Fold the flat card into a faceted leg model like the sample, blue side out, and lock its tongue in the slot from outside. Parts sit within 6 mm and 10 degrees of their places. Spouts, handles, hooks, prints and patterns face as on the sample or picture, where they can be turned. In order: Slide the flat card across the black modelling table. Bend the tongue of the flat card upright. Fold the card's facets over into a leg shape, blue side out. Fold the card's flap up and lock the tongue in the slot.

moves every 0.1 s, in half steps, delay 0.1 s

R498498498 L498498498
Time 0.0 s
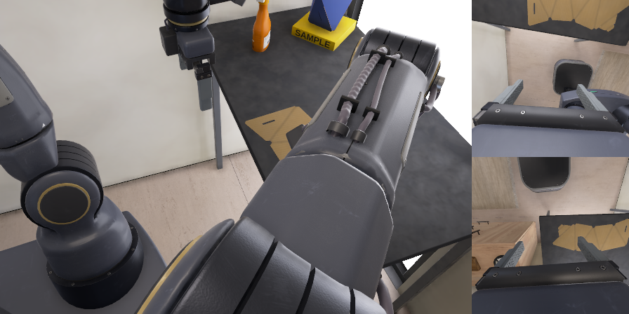C551 R536615326500600500464500593110e498541259 L480611383500600500536500407110e408538355

B498504502
B493514509
B485527517
B478538524
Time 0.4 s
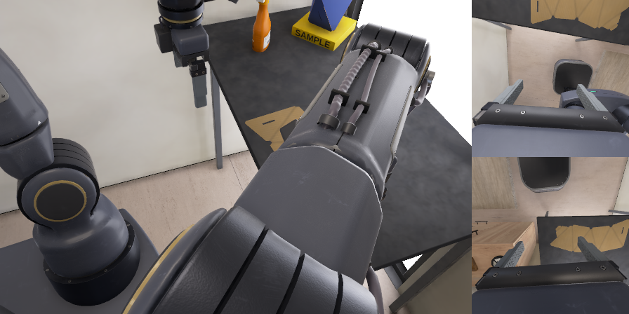C551 R531615332500600500462500592110e493541265 L473611388500600500539500408110e401538358

R494498503 L494500503 B474546528
B471551531
B472550531
B475545529
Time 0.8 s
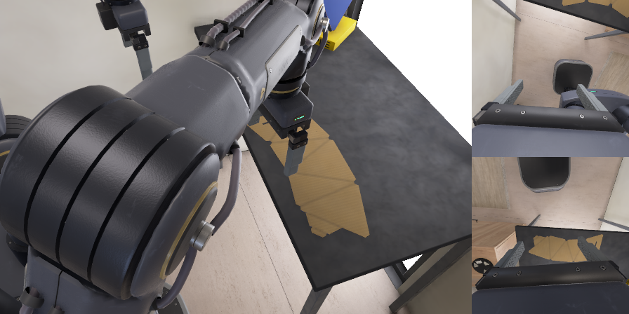C551 R506615356500600500453500588110e476541285 L443611407500600500547500412110e375538370

B479536524
B485527517
B492514509
hold
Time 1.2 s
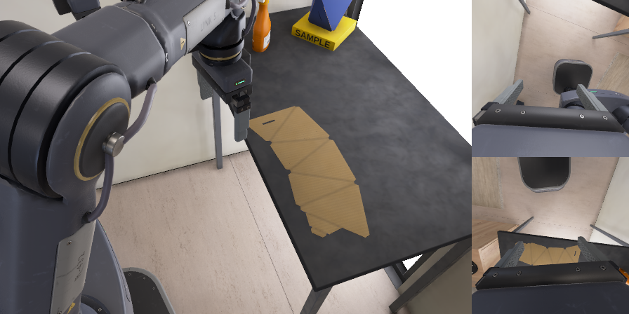C551 R491615369500600500449501586110e465541296 L426611416500600500551500414110e360538375

hold
hold
hold
hold
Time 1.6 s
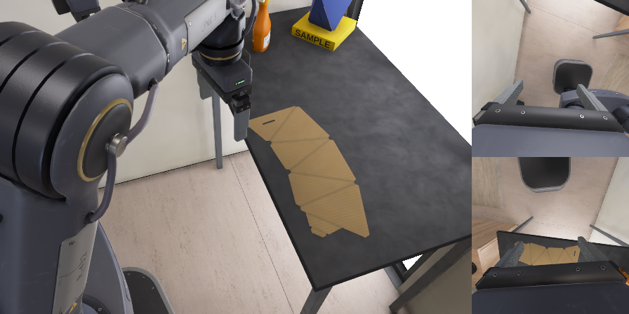C551 R492615368500600500449500586110e465541296 L427611415500600500551500414110e361538375

hold
hold
R500500498 L500500498
R500506498e500508500 L500506498e500508500
R500518498e500520500 L498518498e500520500
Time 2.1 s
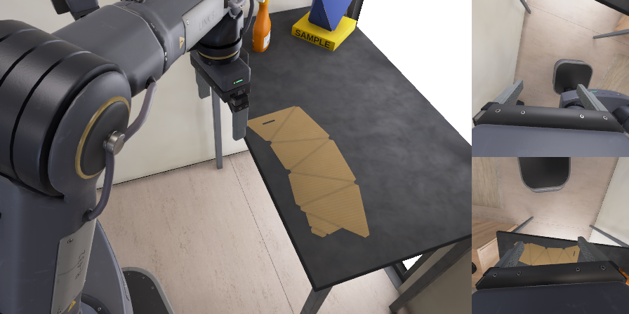C551 R492615369500600500449500586110e465542296 L427611415500600500551500414110e361539375

R498530496e500532500 L498530496e500532500
R498540498e500538500 L500538498e500538500
R500548498e502542502 L500548498e502542502
R500546498e502542502 L500546498e502540502
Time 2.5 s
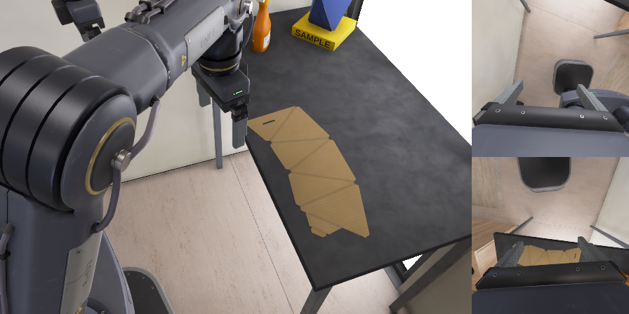C551 R492623368500600500449500586110e465550297 L427619415500600500551500414110e361546375

R500544498e500540500 L500544496e502540500
R498540498e500542500 L498540496e500542500
R498538498e500542500 L498536498e500542500
R500538498e500542500 L500538498e500542500
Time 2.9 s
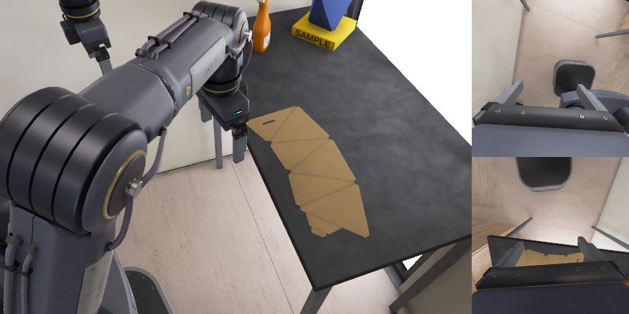C551 R492633369500600500449500586110e465558297 L427629415500600500551500414110e361555375

R500540498e500542500 L500540498e500542500
R500540498e500542500 L500540498e500542502
R500540496e500542500 L500540498e500542500
R500538496e500542500 L500538498e500542500
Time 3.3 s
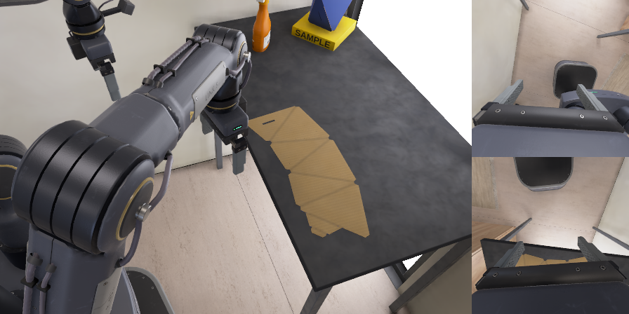C551 R492642368500600500449500586110e465568297 L427638415500600500551500414110e361564376

R498540498e500542500 L498540498e500542500
R498540498e500542502 L498540498e500542500
R500540498e500542502 L500540498e500540500
R500540498e500542500 L500540498e500542500
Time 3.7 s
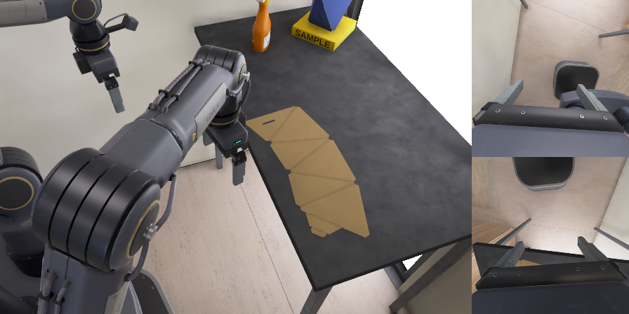C551 R492651368500600500449500586110e465577297 L427647415500600500551500414110e361574375

R500538498e500542500 L500536498e500542500
R500530498e500542498 L500530498e498542498
R500520498e500532498 L500520498e498534498
L498508498
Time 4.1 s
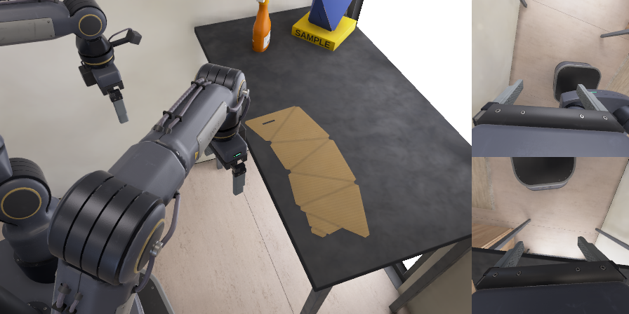C551 R492659368500600500449500586110e465585296 L427655415500600500551500414110e361582375

hold
hold
hold
hold
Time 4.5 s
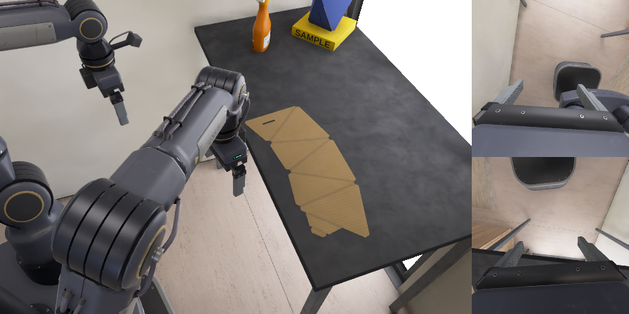C551 R492659368500600500449500586110e465585296 L427655415500600500551500414110e361582375

R499500494507512507460 L517500492502502496500
R501500488511524515460 L535500487501504494500
R505498484518534521460 L553500483503506492500
R504496482520542524500 L563500482505508488500
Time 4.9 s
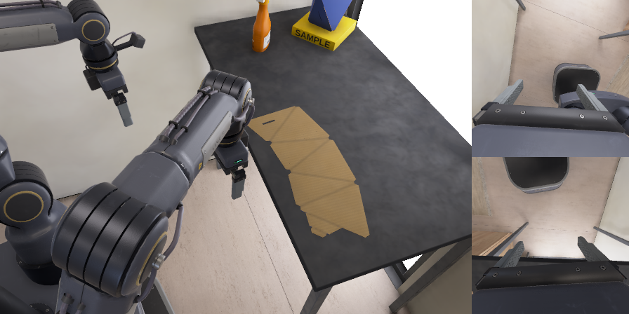C551 R492659367493600506460492591110e467584291 L432655414503600501550499413110e363582377

R504494482522546526500 L567500480505510486500
R504494482522544526460 L567500480503510486500
R506494481522544526460 L569500480503508488500
R509494483522544526460 L567500482505508488500
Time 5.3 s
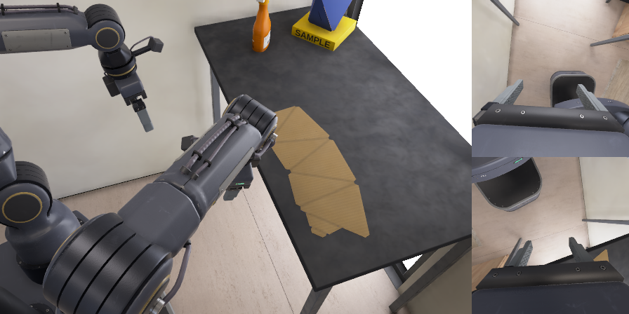C551 R493658363480594527495472596060e468583280 L446655410513599503543497410110e368582381

R509494483522544526460 L567500480505508486500
R508492481523546528461 L569498480505508486500
R510494481522546526500 L569498480505508486500
R512496479522546526500 L571500480505510486500
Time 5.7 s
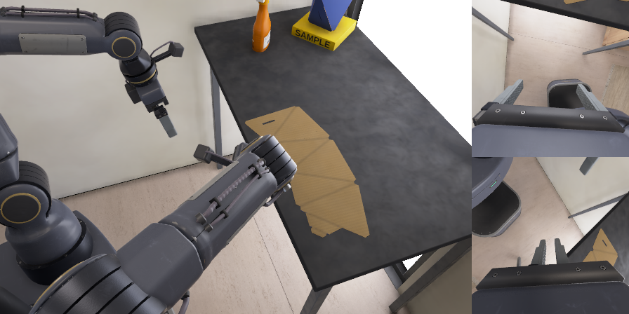C551 R495657360475583550534459585003e466582269 L461655406523597505538496407110e375582385

R514496477522544526500 L572502480505510486500
R516498477522544526500 L574502479505510486500
R518500472522544526500 L578504477505508486500
R519504470522544526500 L582506477505510486500
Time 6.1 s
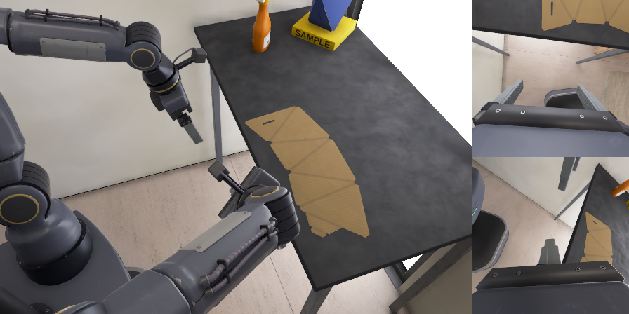C551 R499657355481568571568457560000e463582260 L478656401533594506530496405110e384582389

R523508466522546526500 L588506476505510484500
R525510462522544526500 L592508474505510484500
R526516456522544526500 L598512471504510482500
R532522451522546526500 L608514470506512481500
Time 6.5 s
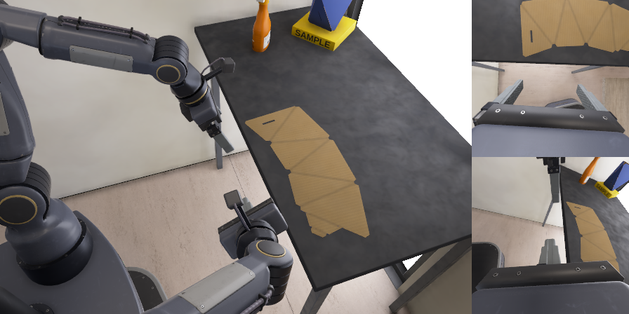C551 R504659347495552585590466526000e460582254 L498658396544590506523496403110e399585392

R533526447522544526500 L610516470506512481500
R535530443522544526500 L614518468506512479500
R537532441520544526500 L617520466506512479500
R537532441520542524500 L616518468506512481500
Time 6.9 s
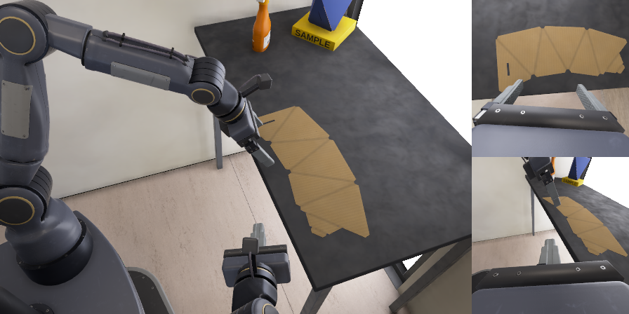C551 R512665335516538591598483489000e462582253 L522662389556583506513498401110e417590392

R530528449518536521500 L598514473505510484500
R523520460513528515500 L572510480505508486500
R512510479507516507500 L539504489
hold
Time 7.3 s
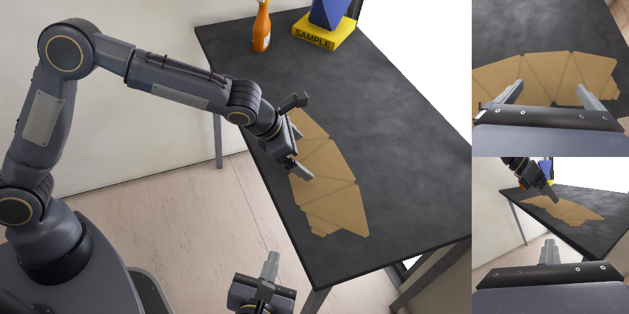C551 R518671325534531589594499465000e466584254 L541665383565576504506500400110e430596389

R498498500500500500500 L498498504500500498500
hold
hold
hold
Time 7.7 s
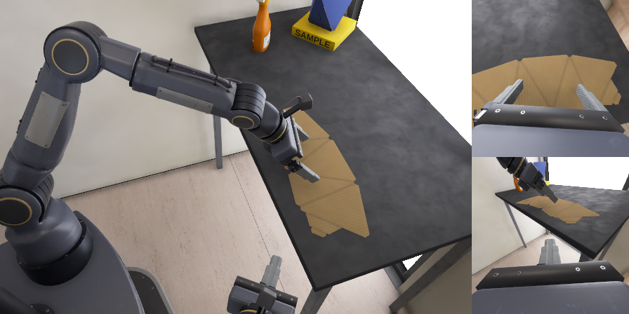C551 R518671325534531589593500464000e466584254 L542665383565575504506500400110e430596390

L498498500
hold
R496498502 L496496500
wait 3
R500500500 L506512503
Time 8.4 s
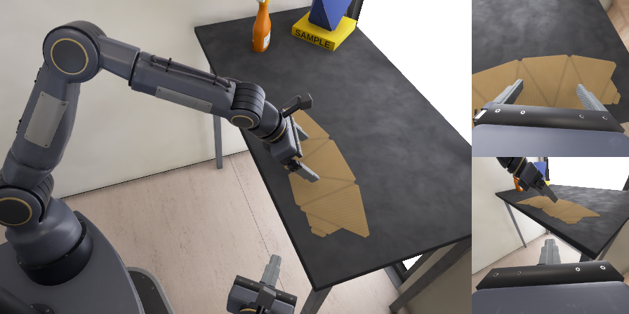C551 R518671325534531589593500464000e466584254 L542665383565575504506500400110e429596390

R500504502 L513528507
R502506504 L515534509
R502506504 L510530505500502500500
R500506502 L504522502
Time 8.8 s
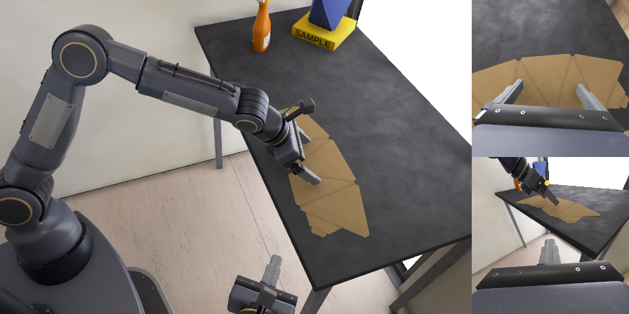C551 R518672326534531589593500464000e468584255 L544671385565576504506500400110e433599390

R500506502 L498514500500500500500
R502506504 L486512497500498500500
R502506504 L473512490500496502500
R502506504 L452512482500494504500
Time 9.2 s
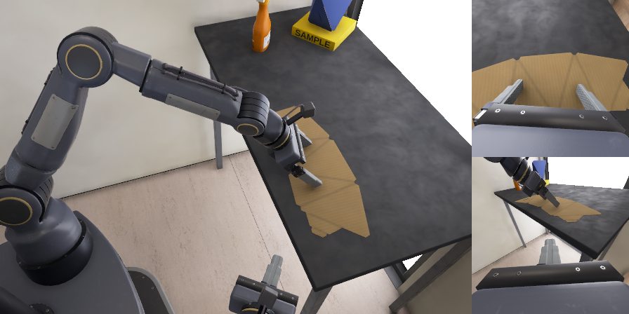C551 R519674326534531589593500464000e471585256 L544672384567574504506500400110e432598389

R502506504 L438512475500492504500
R502506504 L431510474500492504500
R500506502 L436510476500492504500
R502506502 L446510481
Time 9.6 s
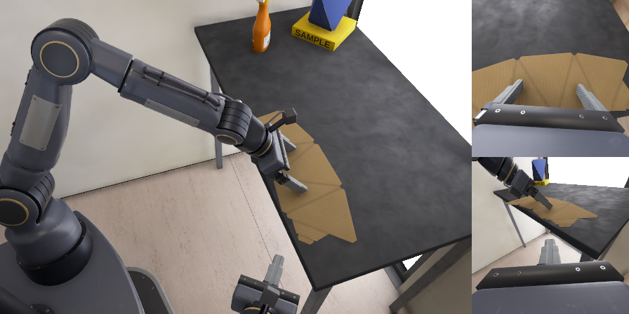C551 R520675327534531589593500464000e473586257 L532672379566575507511500401110e424590382

R502504504 L463508487500496504500
R502504504 L479498494
R500506504 L492484495
R502506504 L508474479500512500500
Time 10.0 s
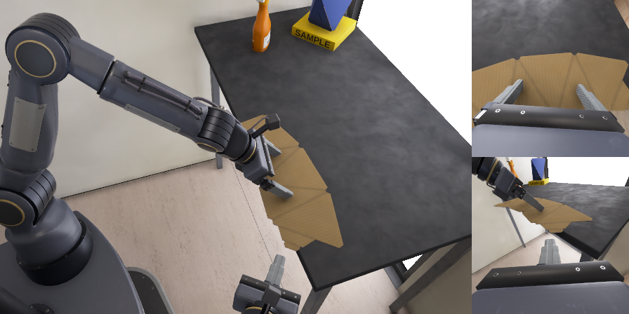C551 R521677328534531589593500464000e475587258 L526672377565576509514500401110e421587380

R502504504502502500500 L521472460500524500500
L533478443500536500500
L542482428500544498500
L542492426500544498500
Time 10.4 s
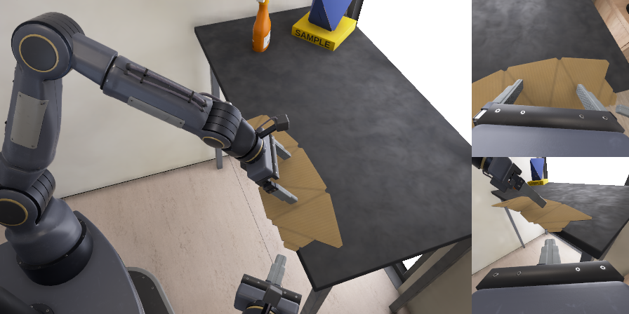C551 R521678328535530589593500463000e477587259 L532667367565575495493500400110e425592387

L538502430500542498500
L529506445500534498500
L519504462498522498500
L510500477498514498500
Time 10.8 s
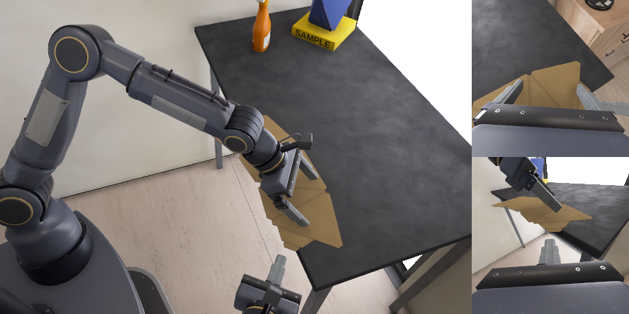C551 R521678328535530589593500463000e476587259 L540667354562575478466500406110e433600392

L505502486500510500500
L503500492
L502500496500502498500
L500498498500502498500
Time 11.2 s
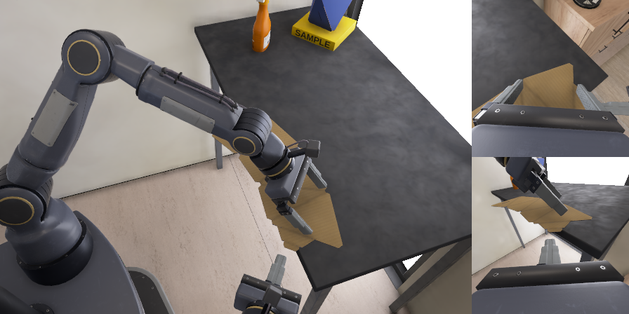C551 R521678328535530589593500463000e476587259 L541668351561575474461500408110e435602393

hold
L498498500
hold
L498500500
R500500504 L500508502
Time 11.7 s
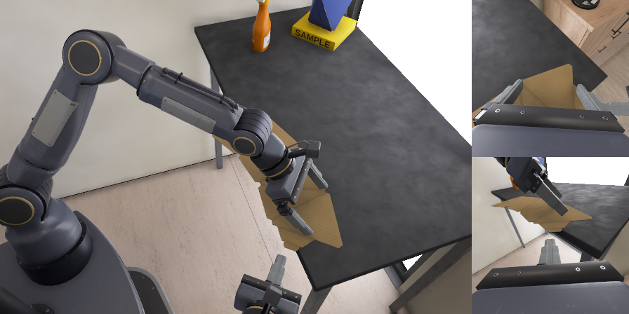C551 R521678328535530589593500463000e477587259 L541668351561574473460500408110e435602393

R503500506498498500500 L500518502500498500500
R505500508 L500522502
R503498506 L498520500
R500498504 L498518500e507512507
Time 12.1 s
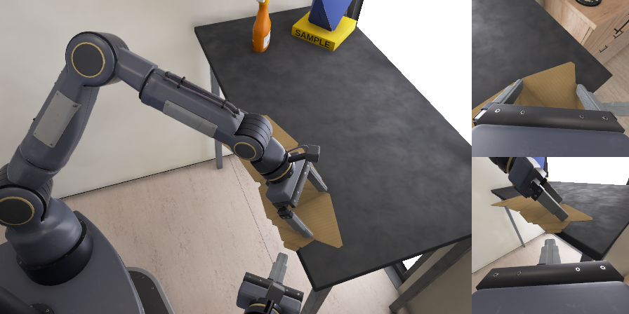C551 R522678330534531589593500464000e477588260 L542672351561574474461500408110e436603393

R500498504 L498512502
R505498512
R508494517 L498514502
R507488513
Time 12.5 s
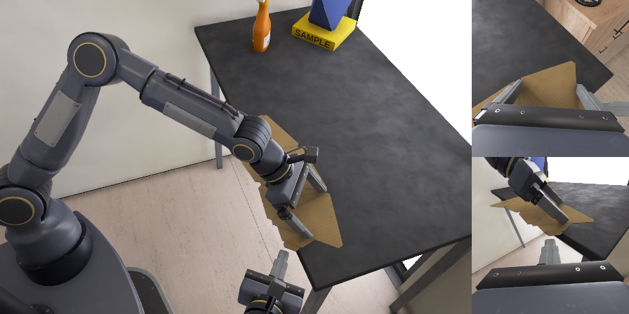C551 R523677332534531589593500464000e478588261 L542672351562574473461500408110e436604394

R503484506
R502480504
R503478506
R507478505
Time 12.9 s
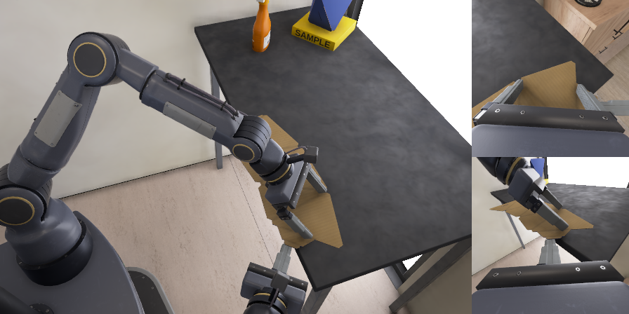C551 R524674333534531589593500464000e475586260 L542672351562573473461500408110e436604394

R509476507
R509482509
R511490509
R513494509
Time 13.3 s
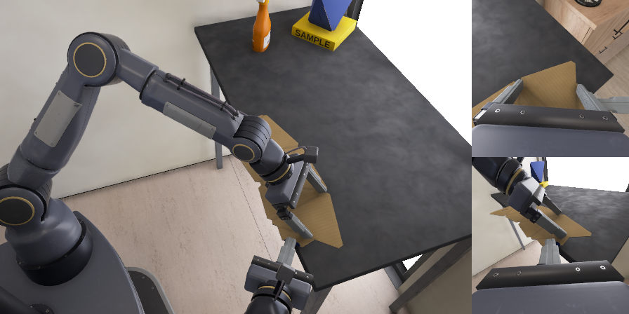C551 R526670335534531589593500464000e473586259 L542672351562573473461500408110e436604394

R513498509
R510506505
R508512503
R506510499
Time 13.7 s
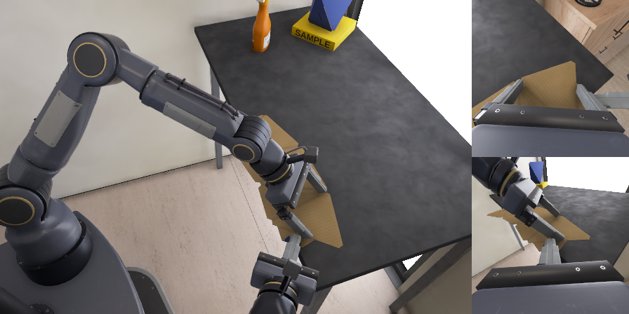C551 R529671336534531589593500464000e475587261 L542672351562573473461500408110e436604394

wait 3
R498504500
hold
R500504500
hold
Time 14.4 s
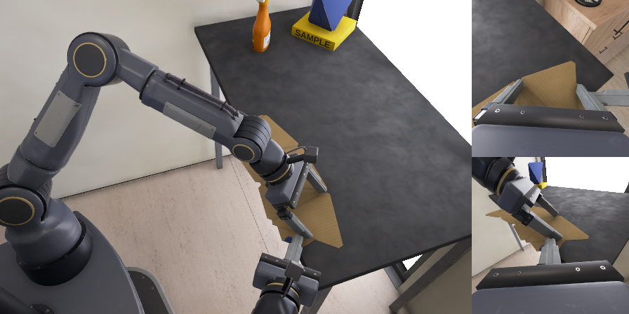C551 R530672336534530589593500464000e476587261 L542672351562573473461500408110e436604394

R500504498
R500504498
R502504498
hold
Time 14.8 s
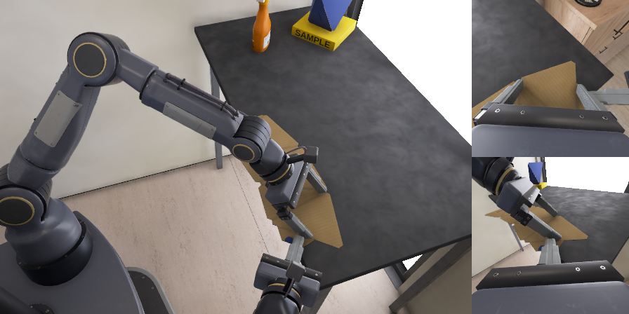C551 R530672336534530589593500464000e476587261 L542672351562573473461500408110e436604394

R500504500
R500504500
R502504500
hold
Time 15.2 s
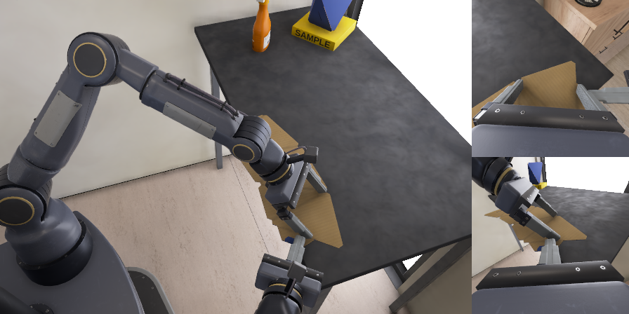C551 R531672336534530589593500464000e476587261 L542672351562573473461500408110e436604394

R500504498
R500504498
R502504498
R504504498
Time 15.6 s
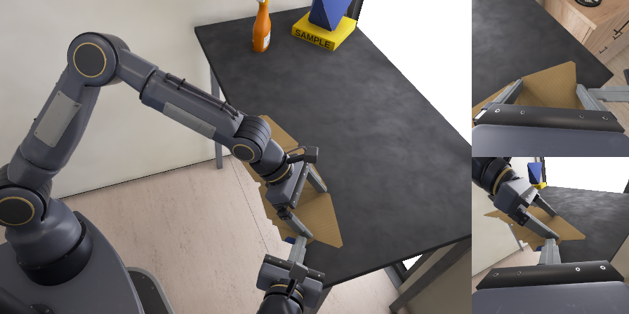C551 R532672335534530589593500464000e477587261 L542672351562573473461500408110e436604394

R512504495
R521504490e509504511
R519508490
R508512497 L496512500
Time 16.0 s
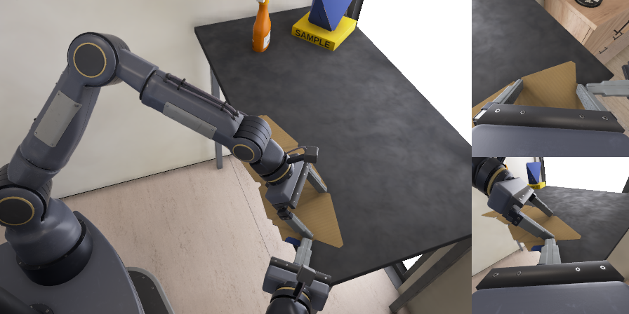C551 R535672334534530589594500465000e478588262 L542672351563573473461500408110e436604394

R498514498 L496500500
L494488501
L486472503496494498500
L477458508487486491500
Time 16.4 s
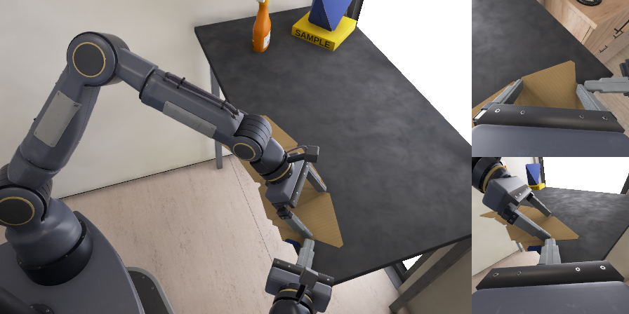C551 R535672334534529589593500464000e479588263 L541670352563573474463499407110e435602394

L459462516476476482500
L446470521468468477500
L440474521466464477500
L438474522464462475500
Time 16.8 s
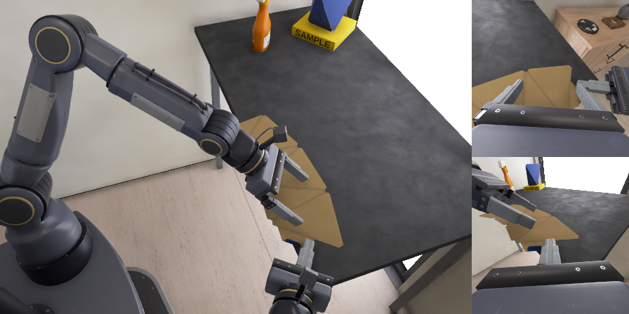C551 R535672334534529589593500464000e479588263 L530663356578557475482483403110e419591391

L438474524464464475500
L440474527464464475500
L443478531464462475500
L446484531466462475500
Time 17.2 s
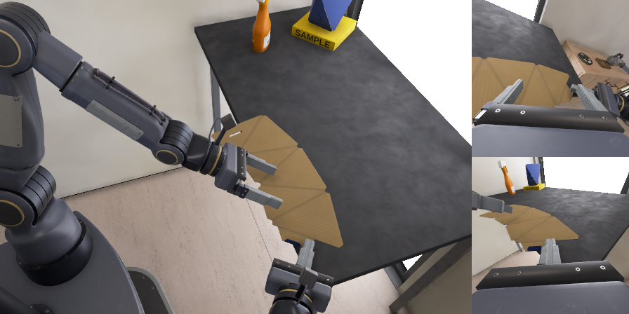C551 R535672334534529589593500464000e479588263 L517658361592536486503457410110e408582379

L451490534468462475500
L453496536466462475500
L459502538466464475500
L463508539466464475500
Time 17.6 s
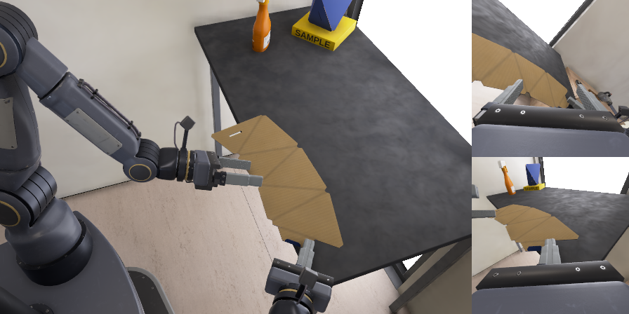C551 R535672334534529589593500464000e479588263 L507657369598517507516434427110e407582378

L465512541466462475500
L470518543466462473500
L474526546466462473500
L476530548466462475500
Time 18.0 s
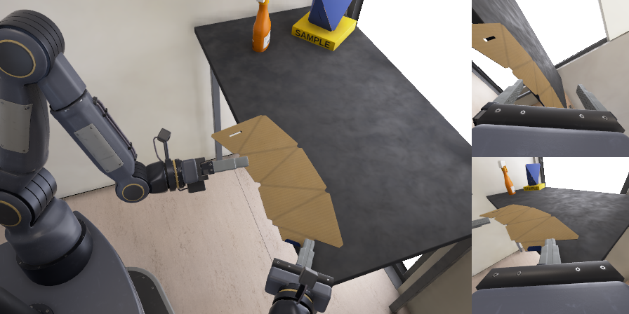C551 R535672334534529589593500464000e479588263 L500661379595504531519414453110e421586376

L478532546466464475500
L478534548464462473500
L478536548464462473500
L476536546466464475500
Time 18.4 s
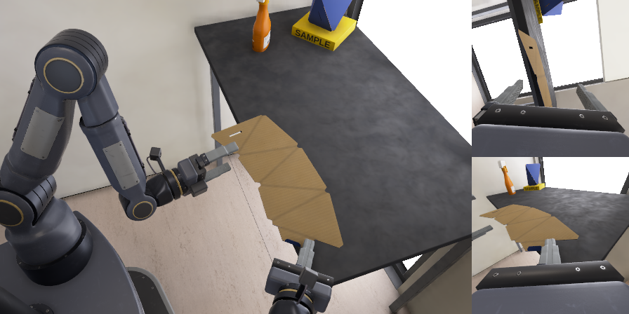C551 R535672334534529589593500464000e479588263 L496669389583499556511402482110e435595377

L479530538472468478500
L485522529479476484500
L489512517487486491500
hold
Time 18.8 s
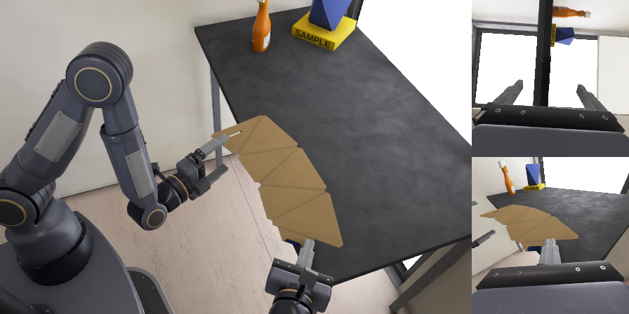C551 R535672334534529589593500464000e479588263 L492674395572500570500400500110e441601379

hold
L500500500
L502500502500500500460
L513498515500500500460
L527498528500500500460
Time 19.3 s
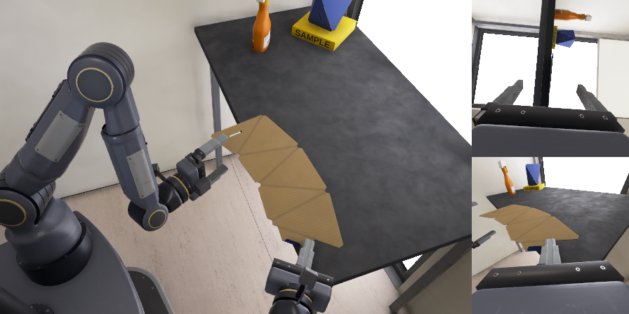C551 R535672334534529589593500464000e479588263 L493674396571500570500400500110e440601380

L533498533
L533500529500500500460
L524500524500500500460
L515500515500500500460
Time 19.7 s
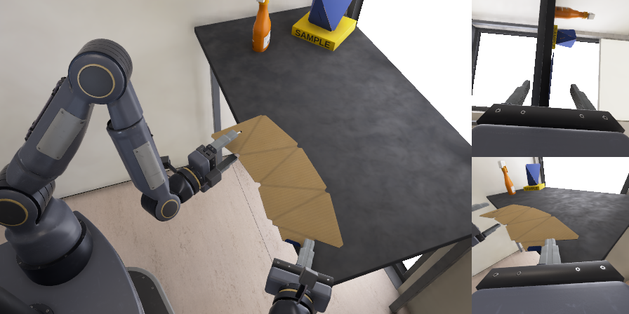C551 R535672334534529589593500464000e479588263 L500674403571500570500400500068e440601383

L507498505500500500460
L500498502500500500460
L498498500500500500469
hold
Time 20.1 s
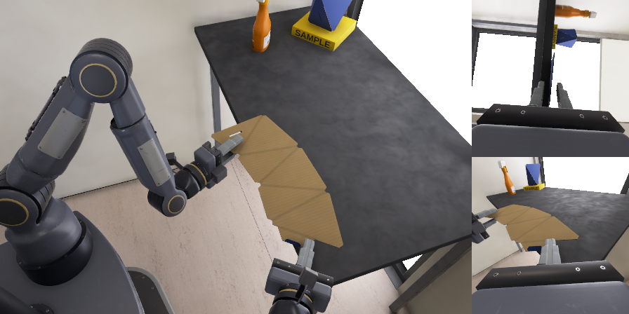C551 R535672334534529589593500464000e479588263 L502674404571500570500400500010e440601383

hold
hold
L500500498
L500502498
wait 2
